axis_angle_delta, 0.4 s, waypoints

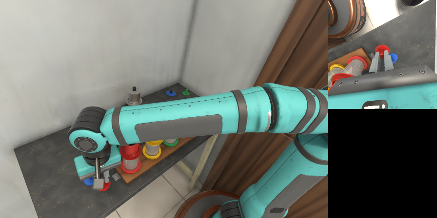R 345 454 73, 0 0 -100, 0 100 0, 11. Camera 32 492 613, 62 -46 -63, -51 -85 12

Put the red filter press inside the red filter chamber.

position: 1.1 -2.9 11.7; rotation: -0.82 0.51 0.25 0.1; gripper: 0.0
